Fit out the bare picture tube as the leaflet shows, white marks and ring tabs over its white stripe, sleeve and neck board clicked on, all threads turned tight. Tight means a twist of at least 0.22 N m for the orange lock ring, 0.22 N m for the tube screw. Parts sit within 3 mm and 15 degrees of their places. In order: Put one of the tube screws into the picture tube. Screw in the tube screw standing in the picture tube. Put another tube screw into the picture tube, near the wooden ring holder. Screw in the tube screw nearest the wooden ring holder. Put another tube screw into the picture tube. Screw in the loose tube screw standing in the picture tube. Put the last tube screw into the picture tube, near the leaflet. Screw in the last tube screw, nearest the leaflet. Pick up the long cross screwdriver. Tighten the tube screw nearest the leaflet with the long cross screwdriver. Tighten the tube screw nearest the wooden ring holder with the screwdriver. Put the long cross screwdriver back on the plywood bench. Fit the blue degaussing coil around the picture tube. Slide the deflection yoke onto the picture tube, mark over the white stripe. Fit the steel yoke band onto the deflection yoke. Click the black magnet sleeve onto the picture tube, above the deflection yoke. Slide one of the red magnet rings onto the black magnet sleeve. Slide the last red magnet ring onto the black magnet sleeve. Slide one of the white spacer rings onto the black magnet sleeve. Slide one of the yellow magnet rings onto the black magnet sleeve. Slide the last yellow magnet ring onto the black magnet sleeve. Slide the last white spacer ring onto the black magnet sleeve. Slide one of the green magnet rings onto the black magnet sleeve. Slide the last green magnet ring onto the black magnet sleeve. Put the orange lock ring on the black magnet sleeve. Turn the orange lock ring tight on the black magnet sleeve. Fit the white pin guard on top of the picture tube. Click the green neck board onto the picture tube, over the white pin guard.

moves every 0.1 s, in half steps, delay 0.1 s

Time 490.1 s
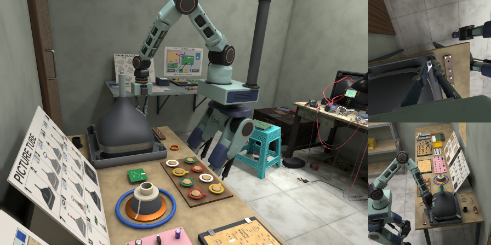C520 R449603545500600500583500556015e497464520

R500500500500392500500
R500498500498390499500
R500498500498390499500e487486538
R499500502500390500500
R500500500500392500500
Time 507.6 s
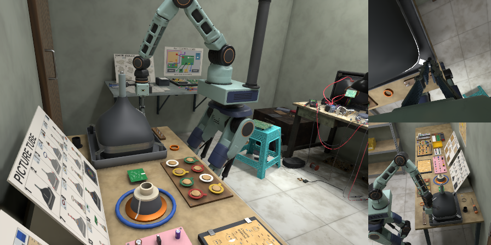C520 R449603545500600500480500598007e493458534

R498500499500608500500
R498500499500610500500
R498500499502610501500e516524452
R498500499502608501500
R498500499502608501500
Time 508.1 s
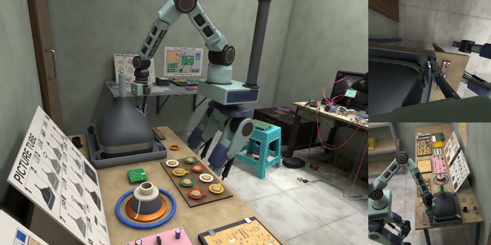C520 R449603545500600500575500567007e497463522

R498500499500608500500
R500498500500610500500e515528463
R500498500502610501500
R500498500502608501500
R500498500500602500510
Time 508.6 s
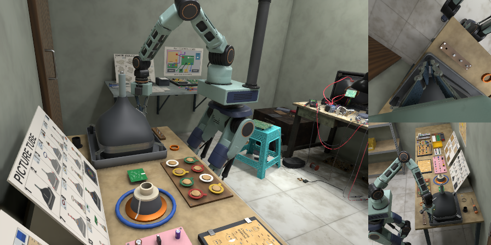C520 R449603545500600500595500469008e500470512

R500498500500564500500
hold
R502502501
hold
hold
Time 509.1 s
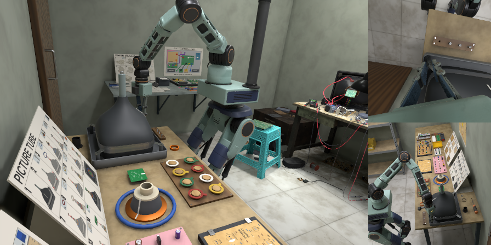C520 R449603545500600500577500436018e501472509

hold
R502484501500494500500
R506472501500486500500
R515476501500476500500e517480502
R520488501501468498500
R523494503501464498500
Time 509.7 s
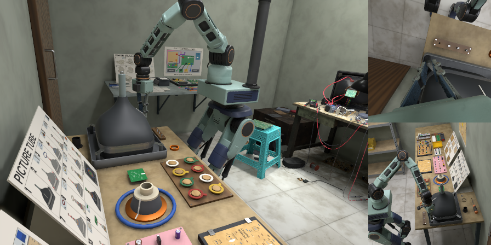C520 R450599545500600500583500444018e504469510

R524496501500464500500
R525496499500462500500
R526496497500462500500
R525498499500464500500
R524498497500464500500
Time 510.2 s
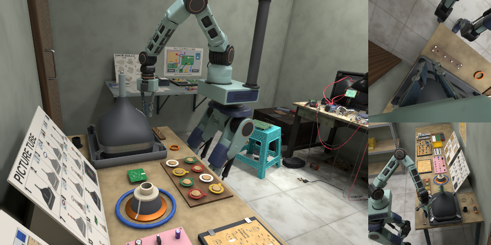C520 R457597545500600500597500477018e507463513

R523498494500464500500
R524498492500464500500
R525500490501462498500e512488506
R525500490501464498500e512490504
R522500489498464499500e509488509
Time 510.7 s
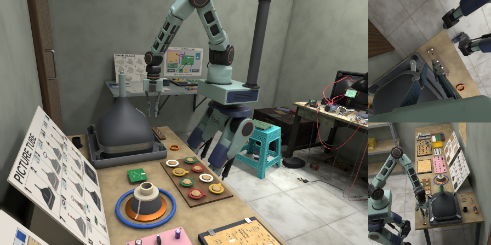C520 R464597543500600501599500512018e510457516

R522500489498464499500
R520502488500464500500
R519502485500464500500
R520502483500464500500
R518502482500464500500
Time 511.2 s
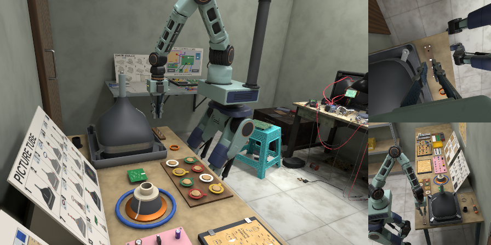C520 R470597540500600500589500546018e513454519

R516502481500464500500
R515502479500464500500
R513502480500462500500
R513504480499462497500
R511504479499464497500
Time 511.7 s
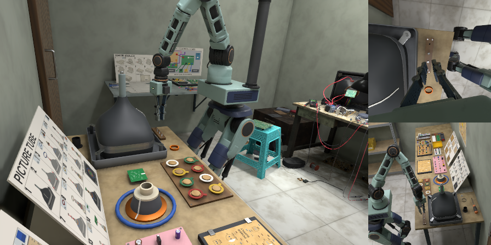C520 R474598534499600500567500574018e515451521

R509504478500464500500
R510504476500464500500
R510504476500464500500
R506504476500464500500e505500496
R505506478498464499500e500502496
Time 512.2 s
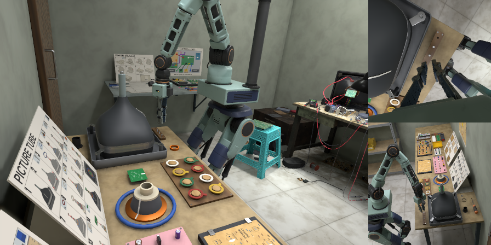C520 R477599528500600501537499593018e516451521

R505508478498464499500
R503510481500468500500
R501506489500482500500
hold
R500500500
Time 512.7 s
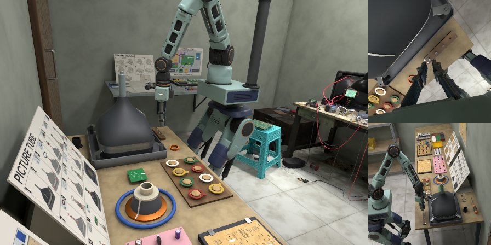C520 R478601523500600501509499600018e516452520

hold
R500504500
R500518500
R500532500
R500542500500498500500
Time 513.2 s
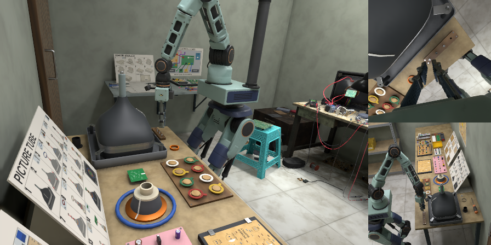C520 R478603523500600500509500600018e514453519

R500544500
R500538500
R500528500
R500514500
hold
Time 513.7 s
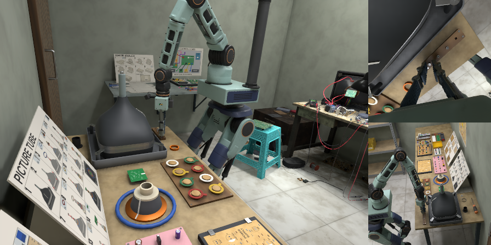C520 R478613523500600501508499600018e504460519

hold
R500498500500500500489
hold
hold
hold
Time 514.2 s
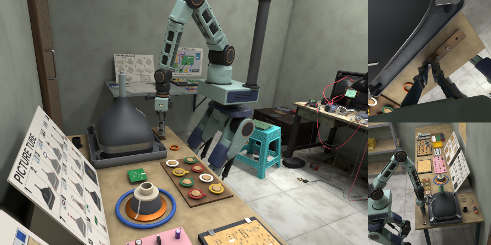C520 R478614523500600501509499600009e504460519

hold
R500500500500500500497
hold
hold
R501482498500496500500
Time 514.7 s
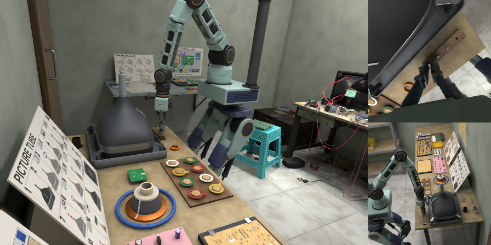C520 R478614523500600501508499600008e504460519

R504466497500492500500
R509468491499480502500
R515480483500468500500
R515486479500464500500
R516486477500464500500
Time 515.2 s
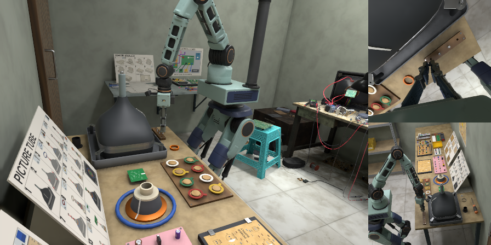C520 R480607521500600500493500600008e510455520

R516486477500464500500
R514488476500464500500
R515488474501464498500
R514488473501464498500
R512488472500464500500
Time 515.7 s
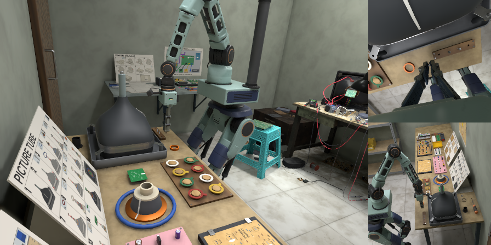C520 R484604514500600500460500591008e516452519

R511488474498464499500e520494497
R509488473498464499500e518496496
R508490471500464500500e515496497
R507490472500464500500
R506490471500464500500
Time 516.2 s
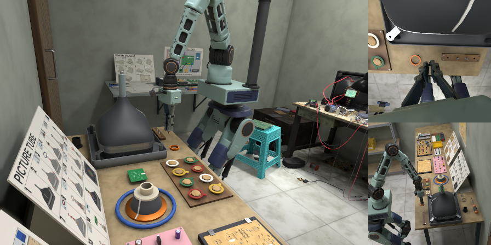C520 R487600506500600500431500572008e521450518

R506490471500464500500
R504490471500464500500
R502488470500464500500
R502490470500464500500
R500490469498464499500
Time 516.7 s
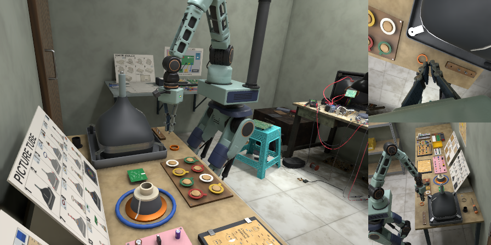C520 R488597498500600500410500544008e524450518

R499490470498466499500
R495490470500464500500
R498492470500464500500
R495492470499464502500
R492492471500464500500
